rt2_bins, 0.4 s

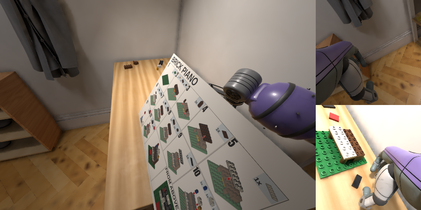R 589 -282 28, -1 0 -100, 79 -62 -1, 25, tips 16 19 106, 16 75 107, 6 43 75, -10 41 66. L 508 601 94, 1 -1 -100, -93 -36 -1, 23, tips 17 -20 106, 17 -74 107, 6 -43 74, -10 -40 66. Base. Head 0 40. Camera 213 0 393, 77 0 -64, 0 -100 0

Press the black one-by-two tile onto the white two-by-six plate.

0 129 128 126 128 128 128 188 128 128 128 128 128 128 128 128 128 128 128 128 128 128 128 128 128 128 194 128 128 128 128 128 128 128 128 128 128 128 128 128 128 128 128 128
